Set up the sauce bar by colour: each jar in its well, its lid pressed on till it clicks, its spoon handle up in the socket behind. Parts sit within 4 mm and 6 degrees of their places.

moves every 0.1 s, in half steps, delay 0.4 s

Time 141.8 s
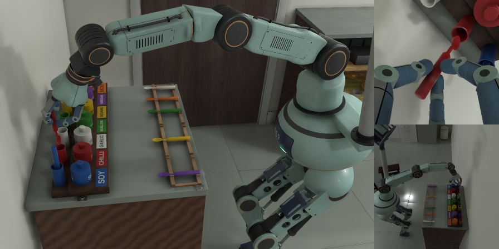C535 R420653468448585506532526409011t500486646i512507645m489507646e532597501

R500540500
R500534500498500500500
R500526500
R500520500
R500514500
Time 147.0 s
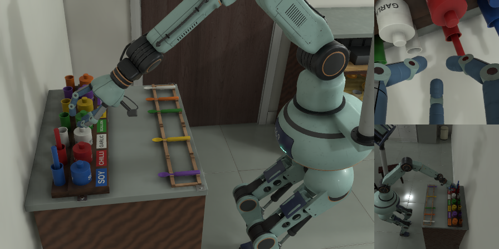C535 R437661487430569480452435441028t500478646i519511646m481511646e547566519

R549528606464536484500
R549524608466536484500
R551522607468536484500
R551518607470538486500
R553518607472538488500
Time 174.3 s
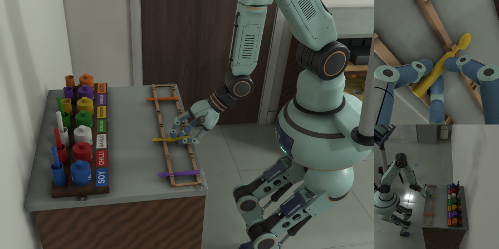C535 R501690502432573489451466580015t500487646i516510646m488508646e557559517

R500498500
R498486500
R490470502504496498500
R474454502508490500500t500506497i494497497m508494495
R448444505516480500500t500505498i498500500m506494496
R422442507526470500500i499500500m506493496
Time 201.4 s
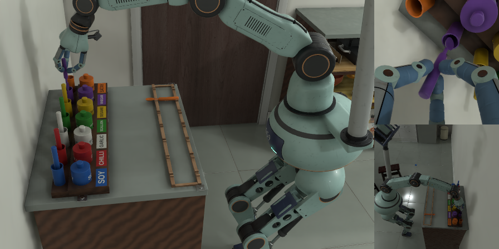C535 R408659548461592507529520406010t500487646i511506645m489507646e519591537

R500522500498500500500
R500514500
R500510500
R500506498
hold
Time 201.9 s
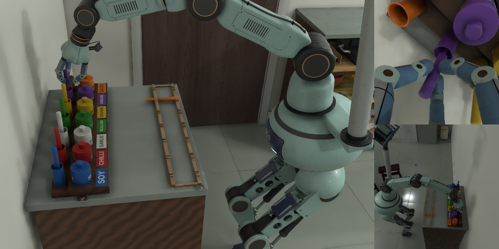C535 R408667547461592506529518406010t500487646i511506645m489507646e517593538

R500502500
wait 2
Rt499506498i500499500m505494497
Rt500502499i500499500m502498499
Rt500499500i501501500m499501500
Rt500498500i502501500
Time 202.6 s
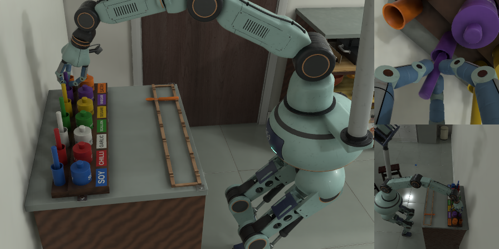C535 R408668547461592506529518406012t500485646i511506645m488508646e517593538

Rm499500500
Ri501501500
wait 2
Rt500495500i505503500m495503500
Ri506503501m494503500
Rt500495500i506503501
Ri504502501
hold
Rt500499500
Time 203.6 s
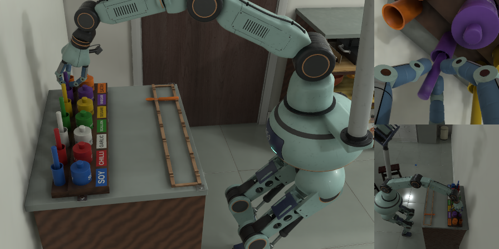C535 R408668547461592506529518406021t500481646i515509645m484510646e517593538

hold
hold
hold
hold
R502500500
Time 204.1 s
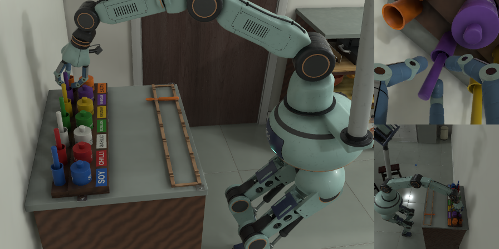C535 R408668547461592506529518406027t500478646i519510646m481511646e517593538

hold
hold
hold
R500482500
R502460500498506502500
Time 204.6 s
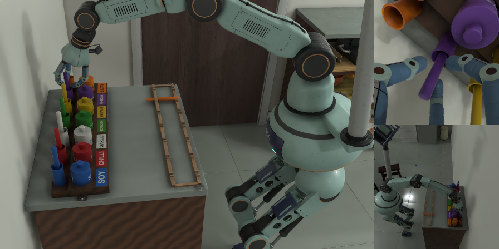C535 R408668547461592506529518406028t500478646i519510646m481511646e517593538

R508438502496520506500
R512430504494536510500
R516444508488554516500
R522470512484566520500
R528492518478568524500
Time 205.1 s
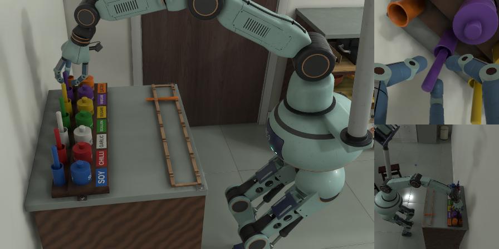C535 R408662547460592506525517405028t500478646i519510646m481511646e520589537

R532508520474568528500
R542520522468566530500
R550530521464564530500
R560536525458560528500
R568542525452556528500
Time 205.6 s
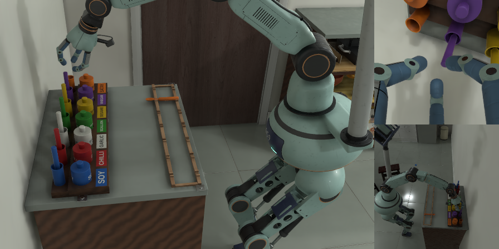C535 R415653552449584518464498407028t500478646i519510646m481511646e529574535

R574542523450552525500
R580542521450548519500
R586542517448546515500
R592544515446544513500
R600542511442542511500
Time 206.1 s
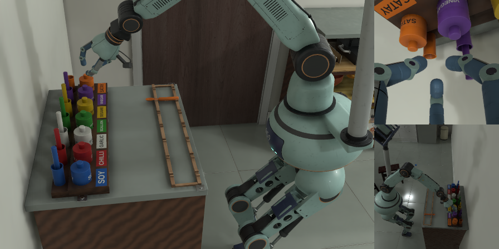C535 R431663558437576517429453448028t500478646i519510646m481511646e540563537

R604540507442542507500
R608536507440544505500
R608532505440542503500
R608528503440542501500
R608526501440544501500
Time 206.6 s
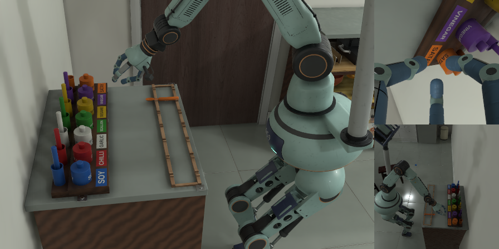C535 R457673562433574505426433510028t500478646i519510646m481511646e548557542

R594524499446540499500
R574522499456532498500
R546518500472522498500
R522514500488510500500
R506508500496502500500
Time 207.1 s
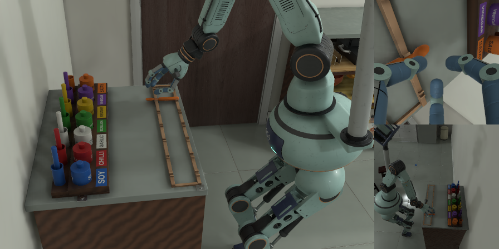C535 R486681562431572491444454569028t500478646i519510646m481511646e553555548

hold
hold
R500512500502500500500
R498522500
R498524500
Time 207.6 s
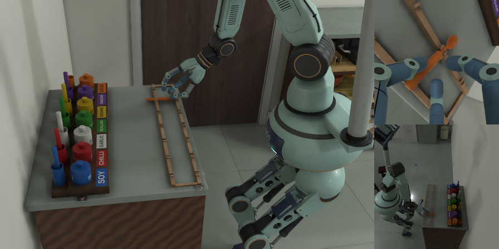C535 R492684562430570489452465580028t500478646i519510646m481511646e552556551

R498522500
R500516500
R500510500
R500506500m498499501
hold
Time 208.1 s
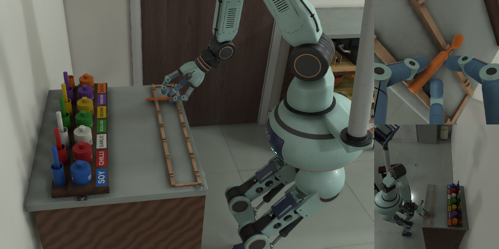C535 R492689562430570489452464580028t500478646i519510646m481511646e547560553

Rt500504500i496498500m500496501
Rm501496501
Rt500504500i496498500m502496500
Rt500504500i496498500m502496500
R500502498t500504500i500501500m502495500
Rt500504501m502496501
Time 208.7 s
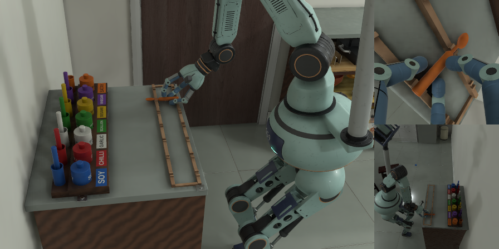C535 R492690562430570490452464580024t500480646i518510646m485512646e546560554

R500502500t500505500m503497500
Rt500501499i496497499m501498499
Rt500504497i491494496m505495496
Rt500507496i487492494m509493494
Rt500508496
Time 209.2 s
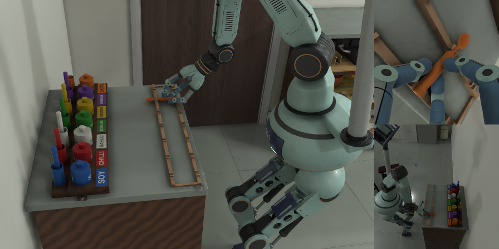C535 R492690562430570489452464580016t500485647i516510647m488509647e546561554

hold
Ri488494494
hold
hold
R498492500502500498500
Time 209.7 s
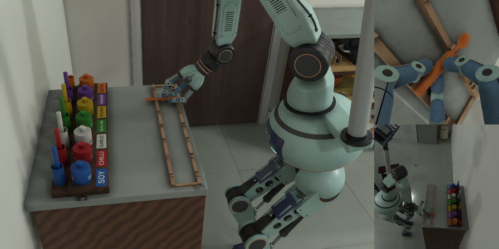C535 R492690562429570489452464580014t500486646i515509646m489508646e546561554

R494478502504498498500
R480462502514490498500i492494496
R460450506526482500500t500505498i499498500m505495497
R432446511542472502500t500506497m505495496
R410448513556462501500t500505498i500501501m505495497
R402452513560460499500t500506497i498500499m505494496
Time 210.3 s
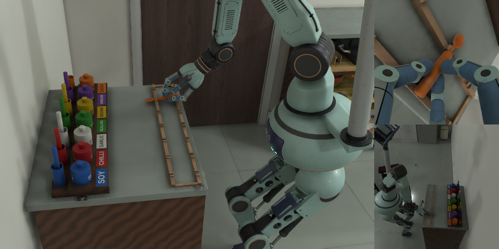C535 R490685562430571490449460576009t500486646i510506644m490508646e550557551

R400454513560462499500t500507497i497499499m506493496
R398454513560462497500t500508496i496498498m507492495
R396456511560460495500m507491495
R396456511560460493500
R400454511558460491500
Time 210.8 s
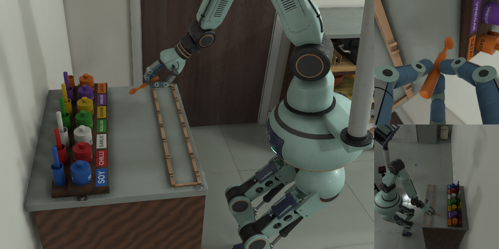C535 R470673565431573502432435535010t500486646i511506645m490508645e554553543

R402454509558458485500
R404456509558458483500
R406458507556454479500
R414462507554450475500i497499499m507490495
R424468503550448473500
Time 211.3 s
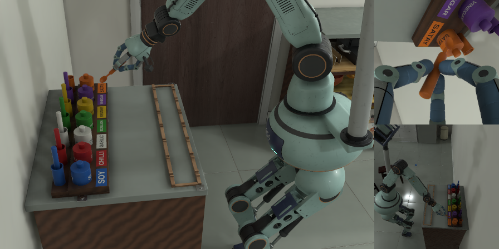C535 R440660569433572518427442464009t500487646i510506645m490508645e546558541

R430472501548444472500
R438480499542440470500
R444486499538438470500t499508495i498499499m507490494
R452490496532434474500
R460496496528432476500t499507496i501500500m506491495
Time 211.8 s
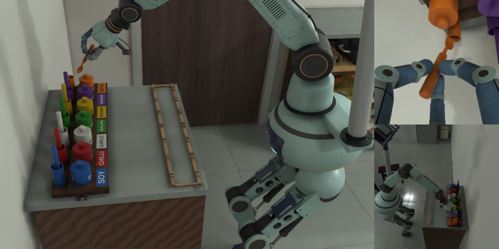C535 R418650570441577524448487415009t500487646i510506645m490507645e534569541

R470502496524438480500t499506497i501500501m505492496
R478508496518444486500t499508496m506491495
R486510496510462492500t499509496i499499500
R492512498504480496500t499509496i498499499m507490494
R498508500502492500500t499508496i499500499m506491495
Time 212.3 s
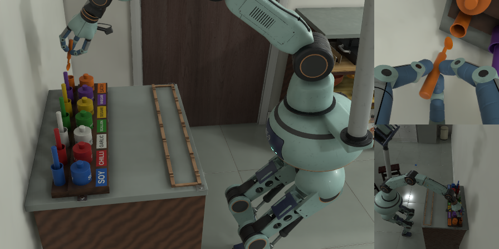C535 R406649568449585516501519402010t500486645i511506645m490507645e522585544

Rt499506497i501500500m504493496
hold
hold
hold
R504500500 B502500500
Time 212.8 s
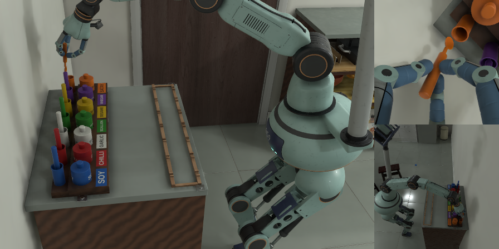C535 R404651568451586510526526407010t500486645i511506645m490507645e520589546

R512500502 B506500500
R516500502 B509500500
R518502504 B511500500
R520500504 B511500500
R518500502 B509500500
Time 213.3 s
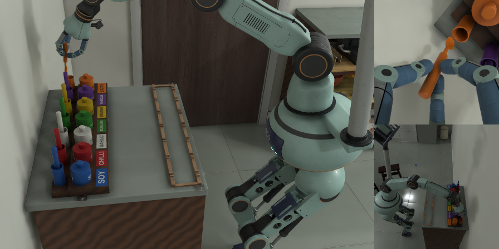C535 R404651568450586510526526407011t500486645i512506645m490507645e520587546

R510498502 B505500500
hold
hold
R502500500
hold
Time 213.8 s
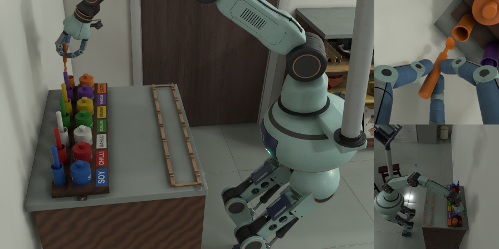C535 R403651567450586510526526407011t500486645i512506645m490507645e519582544

hold
hold
R500504500498500494500
R500510498498500488500
R498514498498500486500
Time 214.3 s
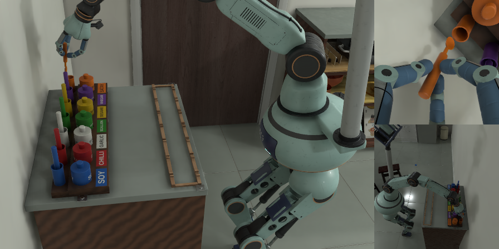C535 R404651568450586510526526407011t500486645i512506645m490507645e519581545

R500514498498500486500
R502524500498500490500
R500536500
R500540500498500498500
R500542498
